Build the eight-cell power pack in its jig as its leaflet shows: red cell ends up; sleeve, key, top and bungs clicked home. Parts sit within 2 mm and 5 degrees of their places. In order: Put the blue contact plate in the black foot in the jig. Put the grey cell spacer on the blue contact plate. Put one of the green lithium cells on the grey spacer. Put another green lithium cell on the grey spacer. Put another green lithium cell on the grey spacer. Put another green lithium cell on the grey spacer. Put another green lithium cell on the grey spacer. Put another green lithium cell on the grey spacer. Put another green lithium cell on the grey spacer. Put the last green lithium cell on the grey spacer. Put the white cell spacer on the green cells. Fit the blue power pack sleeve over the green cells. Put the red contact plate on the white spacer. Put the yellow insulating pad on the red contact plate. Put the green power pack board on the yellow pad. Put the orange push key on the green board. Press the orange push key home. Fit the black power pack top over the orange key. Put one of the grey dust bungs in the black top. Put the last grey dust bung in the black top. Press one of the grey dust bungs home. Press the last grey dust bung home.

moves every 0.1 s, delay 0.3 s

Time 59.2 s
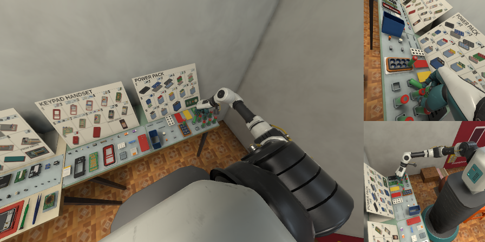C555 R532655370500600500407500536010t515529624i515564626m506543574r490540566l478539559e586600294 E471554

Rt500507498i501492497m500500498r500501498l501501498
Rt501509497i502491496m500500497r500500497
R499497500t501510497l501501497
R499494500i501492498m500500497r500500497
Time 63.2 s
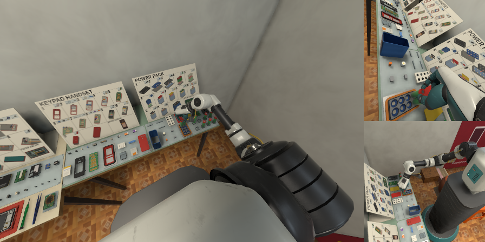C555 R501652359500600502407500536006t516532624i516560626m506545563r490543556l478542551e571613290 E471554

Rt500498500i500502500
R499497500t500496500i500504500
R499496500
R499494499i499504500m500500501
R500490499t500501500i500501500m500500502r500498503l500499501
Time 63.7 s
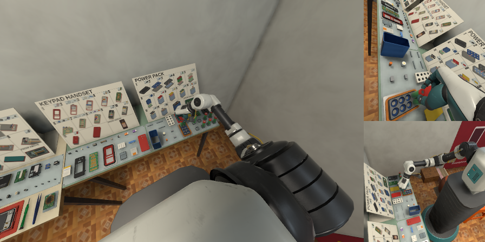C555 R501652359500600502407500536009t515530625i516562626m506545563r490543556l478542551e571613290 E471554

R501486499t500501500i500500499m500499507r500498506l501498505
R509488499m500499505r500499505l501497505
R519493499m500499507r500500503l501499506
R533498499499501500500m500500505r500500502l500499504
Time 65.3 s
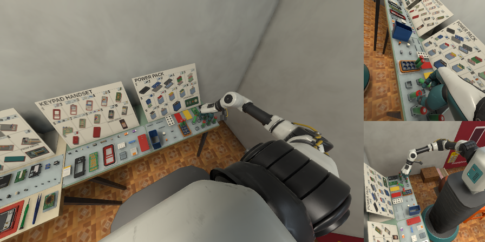C555 R537650359500600500407500536011t516528625i516565625m507543574r490541566l478539559e601588288 E471554

R500510500
R500512499
R499508500
R498504499
hold
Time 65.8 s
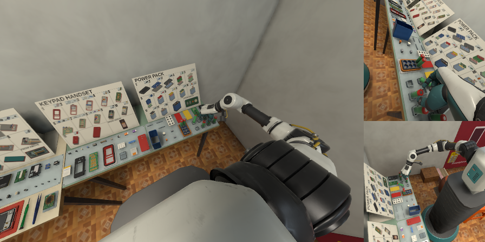C555 R538653359500600500407500536013t515527625i515567625m507543574r490541566l478539559e600590287 E471554

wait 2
Rt500507500i500496500
hold
Ri500495500
Rt500506500i500495500
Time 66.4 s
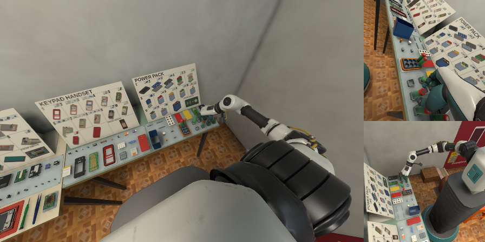C555 R538655358500600500407500536014t515526625i515567625m507544575r490541566l478539559e599592286 E471554

Rt500502499i500498499
Rt501507498i501495498m500500498r500500498l501500499
Ri501494498m500500497r500500497l501500497
R499497500t501508498i501493499
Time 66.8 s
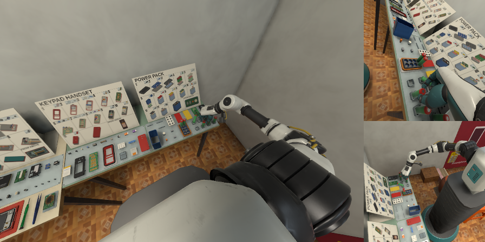C555 R538655359500600500407500536006t515533625i515563626m507543574r490541566l478539559e599592286 E471554

R499494500m500500497r500500497
R499485500i501493498m500500497r500500497l500500498
R497479499500499500500m500500497l500501498
R488482497501493500500m500500497r499500497l500501498
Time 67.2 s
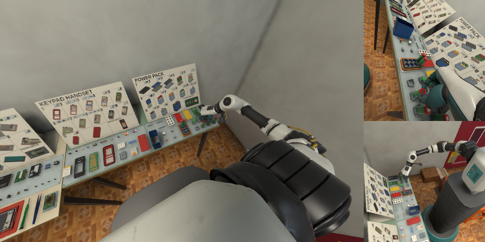C555 R538655359500600500407500536005t515533625i515563626m507544572r490541563l479539556e599592286 E471554

R478490494502486500500t501508498m500500497l500501498
R470496492503482501500i501493498m500500497r500501498
R469497492504481501500m500500497r500501498l500501498
R469497492504480501500i501492498
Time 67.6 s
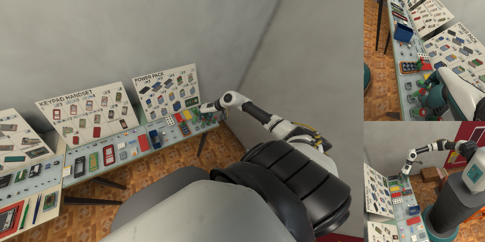C555 R535649358500600501405500531005t515533625i515562625m507544568r490541560l479540554e601588288 E471554

R469497492504480501500m500501498r500501498l500501499
R468498491505481501500
R467499491507483502500t501509498r500501499
R471500492509488503500t501509497
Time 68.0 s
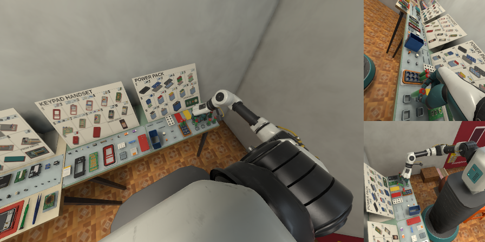C555 R524648355498600506400497506005t515533625i515562625m507544565r490541558l478541552e592598289 E471554

R477502493509494503500m500500499l500500499
R486501496506498502500r500501499
hold
R498498499501500501500
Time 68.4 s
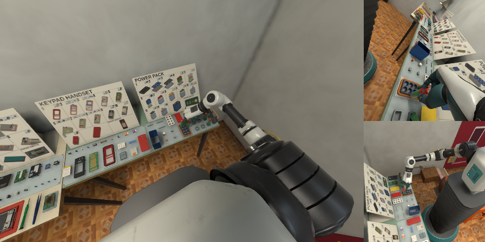C555 R512648353493599515401495485005t515534625i515562625m507545564r490542557l478541552e583606290 E471554

hold
R500499499
hold
R499500500500500501500
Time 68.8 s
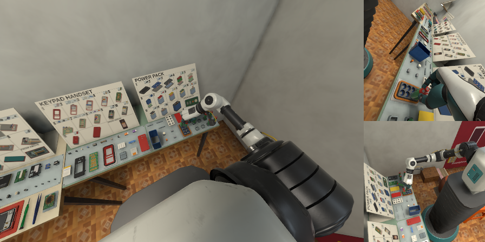C555 R510649352491598519401494484005t515534624i515562625m507545563r490543556l478541551e582608288 E471554

R499503501502499503500
R499504501502499504500
R500504501
R500502500
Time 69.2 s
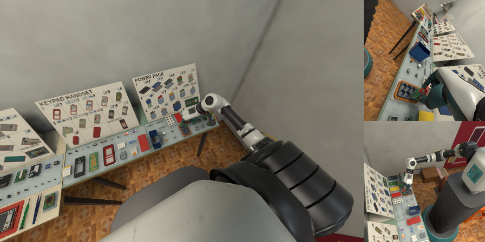C555 R510649353490598519401493484005t515534624i515562625m507545563r490543556l478541551e582607288 E471554

R500501498
R499500500498500499500
R497499503493500497500
R495499508489500495500
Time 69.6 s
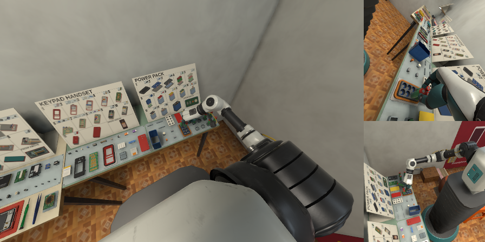C555 R510651353487597521402490483005t515534624i515562625m507545563r490543556l478541551e582608287 E471554

R495499509487500494500i501491497
R495500508489500495500
R497501505493500497500
R498501502497500498500
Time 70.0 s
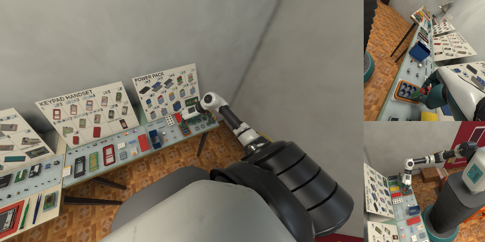C555 R509652354491599511402493484005t515534624i515562625m507545563r490543556l478541551e578609290 E471554

R499499499499500499500
hold
hold
hold
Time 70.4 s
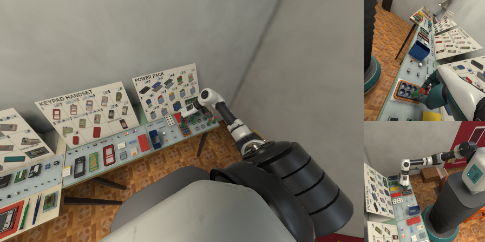C555 R508653356495600502401496484005t515534624i515562625m507545563r490543556l478541551e571610295 E471554

Rt500506498i501493498
Rt500502500i500498500
R500499499t500499500i500501500
Rt500498500i500503500
R500497499
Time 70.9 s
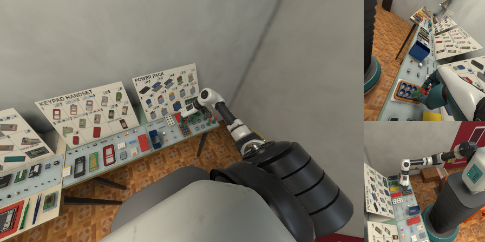C555 R508652356495600502401496485005t515533624i515562625m507545563r490543556l478541551e571610295 E471554

R499494499
R499489499t500498500i500499500m500500502r500499502l500499501
R501486500500501500500t500498500i500499500m500500504r500500504l501497503
R509488505500504500500m500497506r500499505l501498505
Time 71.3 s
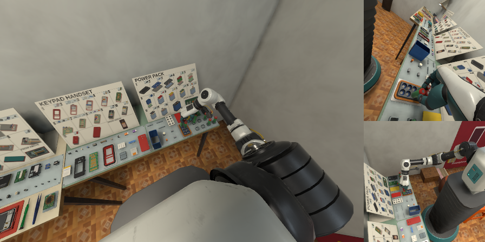C555 R509652356495600502401496485009t515531624i515565625m507545563r490543556l478541551e571610295 E471554

R519493510499509499500m499499507r500499503
R531498517499514499500m499501504r500497504
R540499522499518499500m499501504r500498503l500501503
R545500524499520498500r500498503
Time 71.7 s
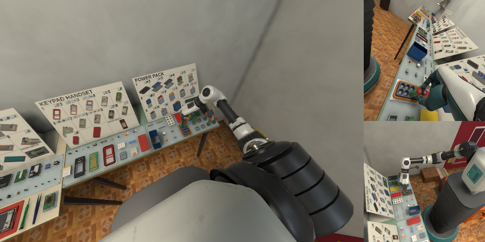C555 R511648357495600502401496488009t515530624i515564625m507543568r490542560l479539555e573608296 E471554

R546500525499520498500m500500502r500500502l500500503
R544500524499520498500i499500500m500500502r500500502
R542500523499519498500
R532502517500515498500
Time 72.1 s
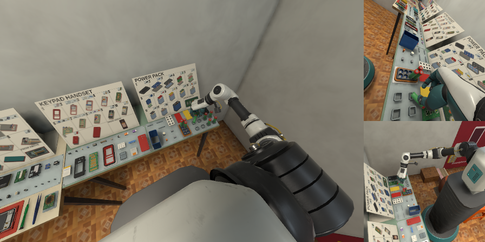C555 R526649366498600501401498512010t515529624i515564625m506543572r490540564l478540558e583602296 E471554

R521504512500510499500
R510504505
hold
hold
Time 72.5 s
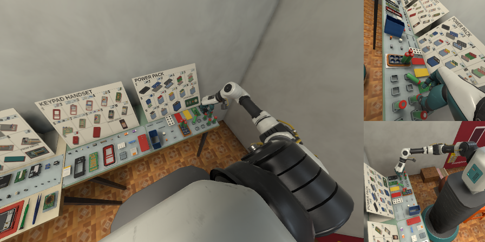C555 R541650374500600500406500534010t515529624i515565625m506543574r490540566l478539559e590595296 E471554

hold
R499504499t500497500i500502500
R499509499
R498511499
R499508500
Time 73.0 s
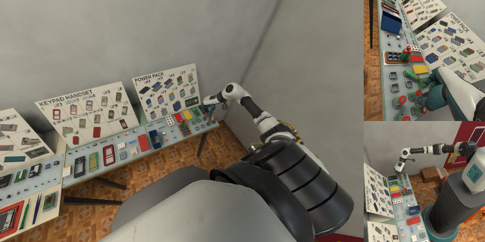C555 R543651375500600500407500536010t515529624i515565625m506543574r490540566l478539559e590595296 E471554

R499503500
hold
hold
Rt500506500i500495500
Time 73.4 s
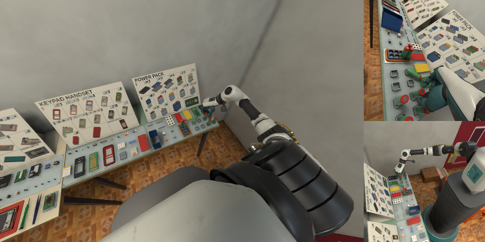C555 R543655375500600500407500536013t515527624i515566625m506544574r490540566l478539559e588597296 E471554

hold
Ri500495500
Rt500505500i500495500
Rt501502499i501496499
Rt501507498i501493498m500500498r500501498l501500498
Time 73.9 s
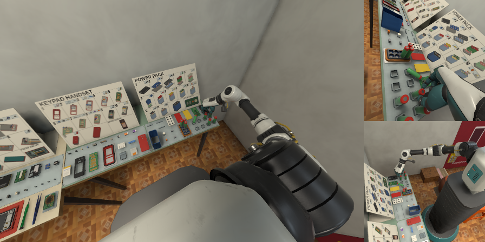C555 R542655375500600500407500536008t515530624i515563626m506544574r490540566l478539559e588597296 E471554

Rt501508497i501491497m500500497r500500497
R499497499t501510497l501501497
R499494499m500500497r500500497
R499485499m500500497r500500497l501500498
R498478497m500500497l500500498
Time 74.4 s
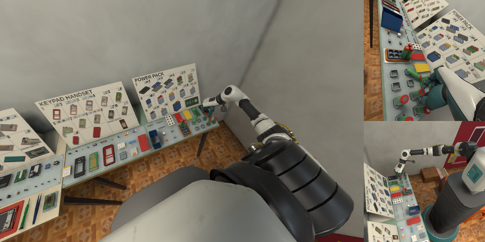C555 R542655375500600500407500536006t515532624i515561625m506544573r490540564l479539558e588597296 E471554

R488480489m500500497r500500497l500500498
R475487478
R462491469501500500500i501491497m500500497r500501497l500501498
R456492463
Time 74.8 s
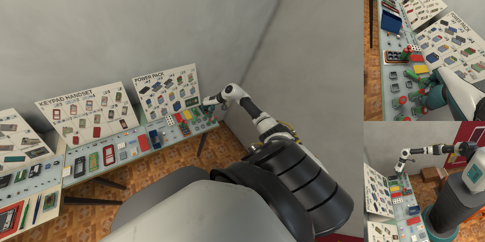C555 R542651375500600500407500536005t515532624i515561626m506544569r491540561l479540555e590595296 E471554

R453495460m500500497r499501498l500501498
R454498461500500501500
R455501464501500501500t500508498m500500497r499501499l500501498
R457502469502500501500
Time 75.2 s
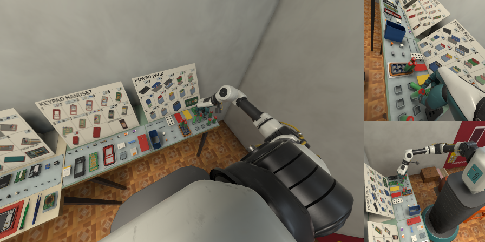C555 R530647365500600501407500536005t515532624i515561625m506544566r491541558l479541553e593595292 E471554

R463502479505500503500
R471502490509500505500t500509498m500501499r500502499
R482502498511499505500
R491502503512499505500
